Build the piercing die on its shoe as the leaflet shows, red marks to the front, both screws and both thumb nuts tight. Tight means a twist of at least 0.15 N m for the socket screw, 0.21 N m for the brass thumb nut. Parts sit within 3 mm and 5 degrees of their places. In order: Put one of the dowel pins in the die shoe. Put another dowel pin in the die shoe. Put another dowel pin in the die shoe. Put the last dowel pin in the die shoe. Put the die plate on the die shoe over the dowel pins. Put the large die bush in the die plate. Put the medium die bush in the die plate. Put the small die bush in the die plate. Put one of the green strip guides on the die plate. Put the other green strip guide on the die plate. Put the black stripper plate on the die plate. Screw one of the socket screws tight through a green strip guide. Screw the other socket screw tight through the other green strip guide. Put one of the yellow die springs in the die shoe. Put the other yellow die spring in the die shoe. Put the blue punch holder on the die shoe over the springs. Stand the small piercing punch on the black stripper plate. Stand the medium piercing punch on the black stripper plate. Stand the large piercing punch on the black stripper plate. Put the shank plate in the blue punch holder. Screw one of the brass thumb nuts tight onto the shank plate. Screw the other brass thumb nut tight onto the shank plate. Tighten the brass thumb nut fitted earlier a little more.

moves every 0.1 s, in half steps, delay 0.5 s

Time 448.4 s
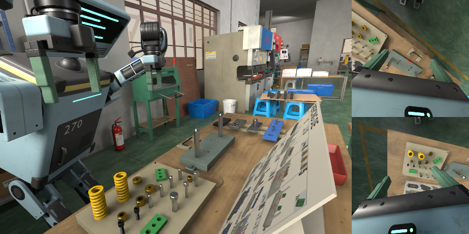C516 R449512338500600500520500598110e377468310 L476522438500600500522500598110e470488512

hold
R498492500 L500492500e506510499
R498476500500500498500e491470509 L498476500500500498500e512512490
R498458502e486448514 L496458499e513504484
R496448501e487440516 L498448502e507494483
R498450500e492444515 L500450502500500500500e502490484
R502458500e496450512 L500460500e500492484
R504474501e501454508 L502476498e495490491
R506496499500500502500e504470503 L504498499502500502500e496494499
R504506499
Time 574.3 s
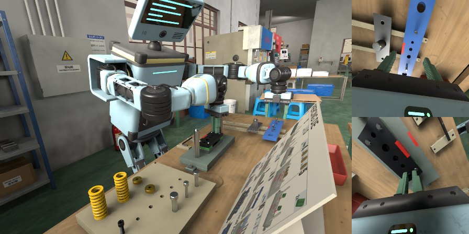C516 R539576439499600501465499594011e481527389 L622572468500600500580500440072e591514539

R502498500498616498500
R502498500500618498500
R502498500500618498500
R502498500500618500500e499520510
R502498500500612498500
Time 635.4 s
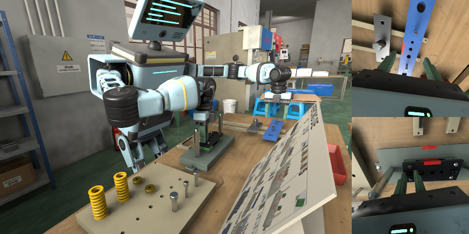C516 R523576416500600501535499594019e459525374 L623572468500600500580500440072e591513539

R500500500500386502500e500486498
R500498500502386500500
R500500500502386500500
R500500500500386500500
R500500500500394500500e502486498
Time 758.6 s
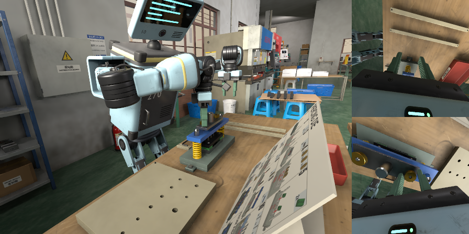C516 R523557415500600501507501400036e459511372 L568543487500600500579500439045e590504559

R500500500500512500464
R500500500500552500500
R500500500500592500500
R500500500500610500500e502496500
R500502500500612500500
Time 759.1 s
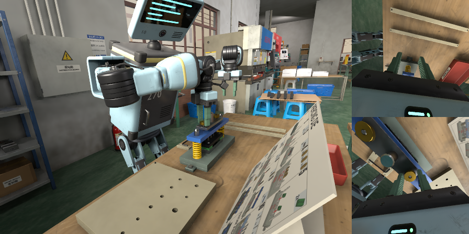C516 R523557415500600501543501410036e459511372 L568543487501600500579500439045e590504559

R500502500500612500500
R500502500500612500500
R500502500500612500500e502498502
R500502500500610500500
R500502500500610500500
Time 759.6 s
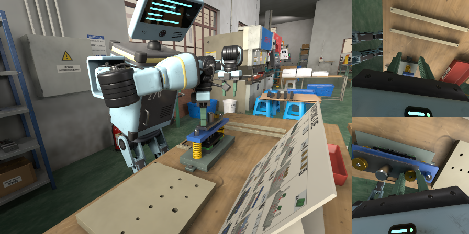C516 R523557415500600501474501403028e459511372 L568543487500600500579500439045e590504559

R500502500500612500500
R502502500500612500500e502498500
R502502500500612500500
R502502500500612500500
R502502500500612500500
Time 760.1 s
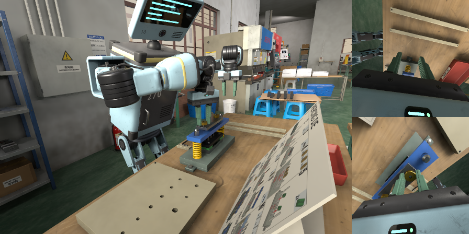C516 R523557415500600501403500475028e459511372 L568543487501600500579500439045e590503559

R502502500500612500500e502498500
R502502500500612500500
R502502500500612500500
R502502500500612500500
R502502500498612500500
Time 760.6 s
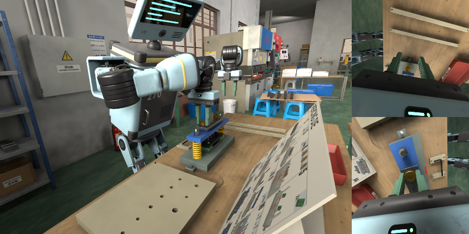C516 R522557415500600501432499573028e459511372 L568543487501600500579500439045e590504559

R502502500498612500500e500498500
R502502500500612500500
R502502498500612500500
R502502498498612500500
R502502498498612500500e500498500
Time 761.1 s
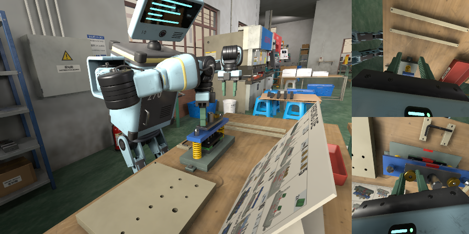C516 R522557415500600501531499595028e459512372 L568543487501600500579500439045e590504559

R502502498498610500500
R502502498498610500500
R502502498498610500500
R502502498500574500500
R500502498500528500500
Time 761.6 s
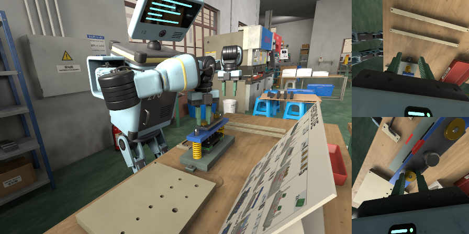C516 R522557415500600501598500518028e459513373 L568543487501600500579500439045e590504559

hold
hold
R500502500500452500514e500492500
R500502500500404500508
R502502498500388500500
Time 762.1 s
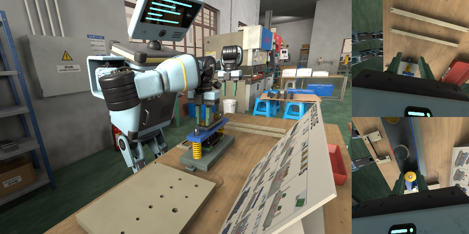C516 R523557415499600501578501438028e459513373 L568543487501600500579500439045e590504559

R502502498500388500500
R502502498500388500500
R500500500500388500500e498494498
R500498502500388500500
R498498502500388500500
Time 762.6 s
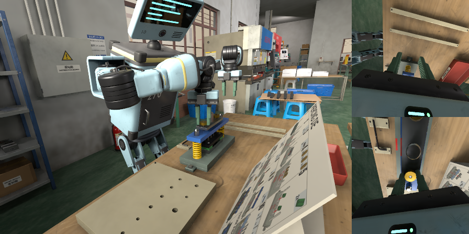C516 R523557415500600501598500478028e459512373 L568543487501600500579500439045e590504559

R500500500500388500500
R500502498500390502500e500494500
R500500500500390502500
R500498500500388500500
R500500500500388500500
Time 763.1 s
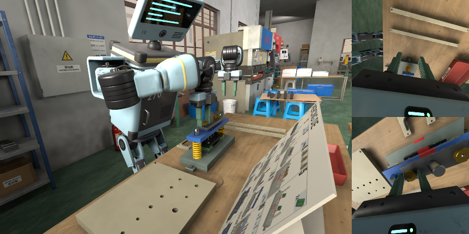C516 R523557415500600501566499575036e459512372 L568543487501600500579500439045e590504559

R500500500500388500500e500496500
R500500500500388502500
R500500500500390502500
R500502500500388500500
R500500500500388500500e498496500
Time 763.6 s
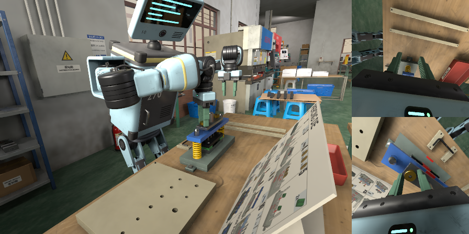C516 R523557415500600501466499594036e459512372 L568543487501600500579500439045e590504559

R500500500500388500500
R500500500500388500500
R500502500502388500500
R500500500500390500500e500494498
R500500500500390500500
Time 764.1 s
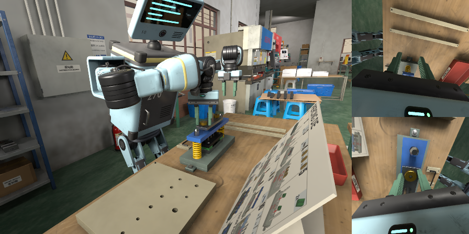C516 R523558415500600500401499515036e459512373 L568543487501600500579500439045e590504559

R500498500500388500500
R500498500500388500500
R500502500500388502500e500496500
R500502500500390500500
R500500500500422500500
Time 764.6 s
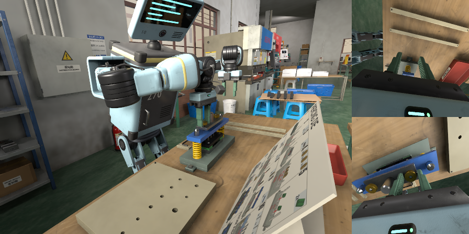C516 R523558415500600500439500421036e459511372 L568543487500600500579500439045e590504559

R500500500500468500500
hold
hold
R500500500500548500464
R500500500500594500500e500498500
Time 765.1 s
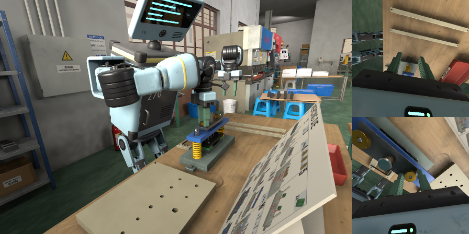C516 R523558415500600500536500407036e459511372 L568543487501600500579500439045e590504559

R500500500500610500500
R500500500500612500500
R500500500500612500500
R500500500500612498500e498496500
R500500500500612498500
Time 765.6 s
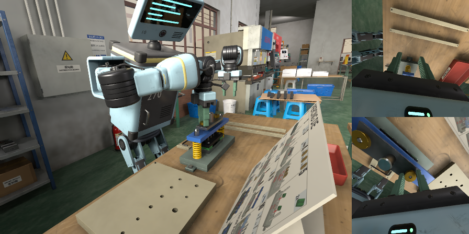C516 R523557415500600500529500404030e459511372 L568543487501600500579500439045e590504559

R500500500500612500500
R500500500500612500500
R500500500500612498500
R502500500500610498500e500496500
R502500500498610500500
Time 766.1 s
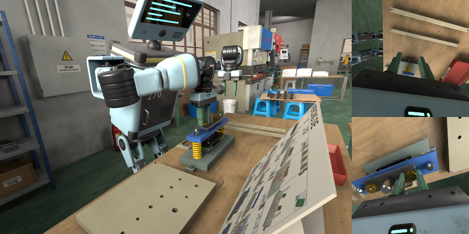C516 R523557415500600500423500436028e459511372 L568543487501600500579500439045e590504559

R502500500498612500500
R502500500498612498500
R502500500498612498500
R502500500498612498500e500496500
R502500500498612498500
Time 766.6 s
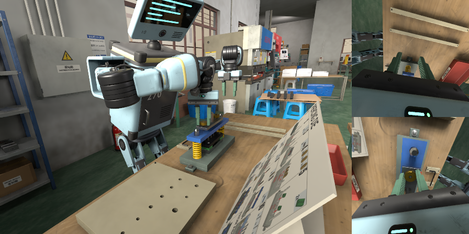C516 R522558415499600501403499526028e459511372 L568543487501600500579500439045e590504559

R502500500498612500500
R502500498498612500500
R502500498498612500500e502498500
R502500498498612500500
R502500498498612500500
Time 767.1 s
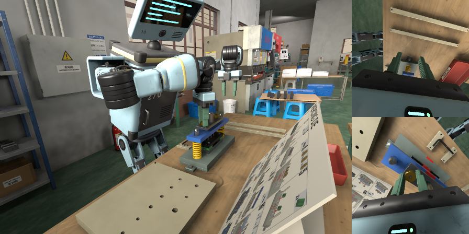C516 R522558415499600501486499599028e459512372 L568543487501600500579500439045e590504559

R502500498498612500500
R502500498498610500500e502496500
R502500498498610500500
R502500498498612500500
R500500498500612500500
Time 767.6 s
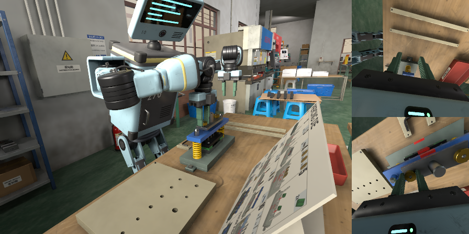C516 R522558415500600501580500560028e459512372 L568543487501600500579500439045e590504559

R500500498500578500500
R500500498500532500500
hold
hold
R500500498500452500515e500492500
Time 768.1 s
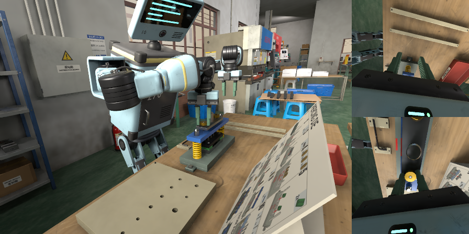C516 R523558415500600501591501459028e459513373 L568543487501600500579500439045e590504559

R500500498500404500508
R500500498500388500500
R500500500500388500500
R500500502500390500500e500494500
R500500502500388502500
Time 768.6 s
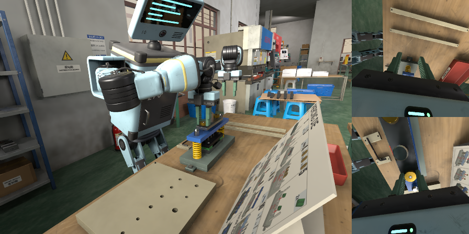C516 R523558415500600501581501441028e459514373 L568543487501600500579500439045e590504559

R500500500500388502500
R500502500500388500500
R500500500500388500500e498494500
R500500500500390500500
R500500500500390500500
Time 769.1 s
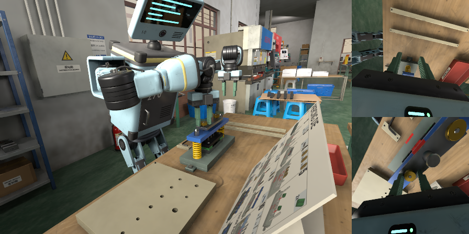C516 R523558415500600501591500541036e459512372 L568543487501600500579500439045e590504559

R500502500500388502500
R500498500500388502500e500494498
R500498500500388500500
R500500500500388500500
R500500500500388500500
